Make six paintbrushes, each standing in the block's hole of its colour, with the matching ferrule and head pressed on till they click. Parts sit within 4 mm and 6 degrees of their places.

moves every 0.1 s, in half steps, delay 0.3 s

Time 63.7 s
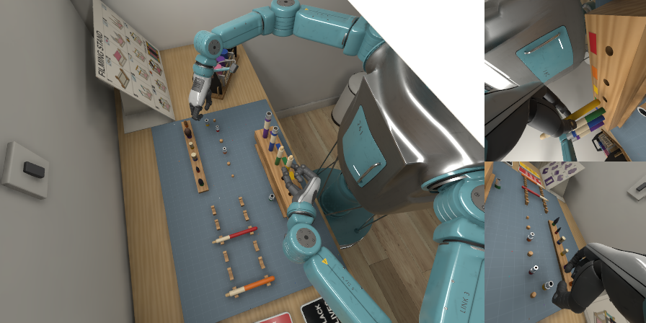C563 R469659376500600500454500411011t517529606i518566608m506544574e537612438 L536644316456531584412503453002t516466625i516442626m507455564e580617212

R502548500t500503500i500497500 L500516500
R500540500t500505500i500495500 L500516500
R500530498i500495500 L500516500
R500516500i500495500
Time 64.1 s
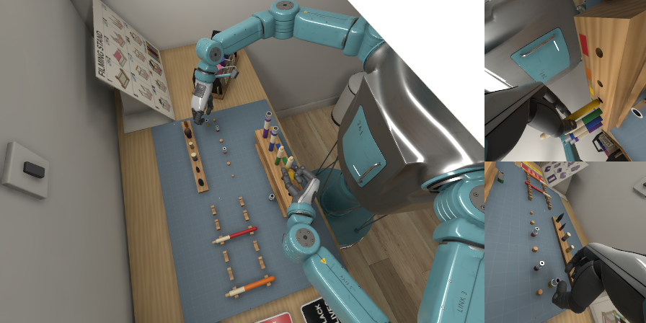C563 R470668376500600500455500411010t517529606i518565608m506544574e537615438 L536647317455529585411500454002t516466625i516442626m507455564e580619212

Ri500495500
R500500500t500501500i500495500
R498500500t500498500i500499500
Rt500501499i500499498m500500499
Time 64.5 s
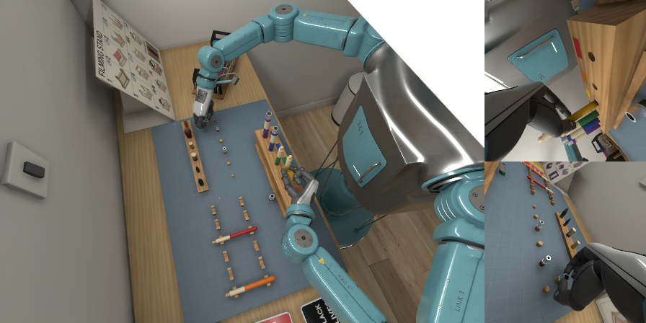C563 R470672376500600500455500411002t517534606i518559608m506544574e537617438 L536649317456529585411500454002t515465624i516442626m507455564e579620213

R498500500t501502498i501498498m500500497
R498500500t501504499i501497499
Rm500500497
Ri500497499m500500497
